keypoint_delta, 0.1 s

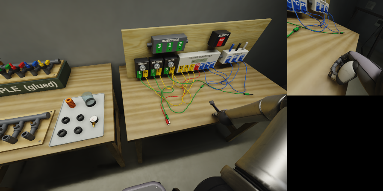R 440 605 391, -14 88 45, 96 0 30, 0, tips 16 33 91, 16 42 91, 6 37 56, -9 35 50. Base. Head -12 48. Camera 603, 0 74 67, 100 0 0

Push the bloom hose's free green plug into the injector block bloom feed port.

R524500500500500501500500501t499504498i500499499m500500500r500500501 B500500500
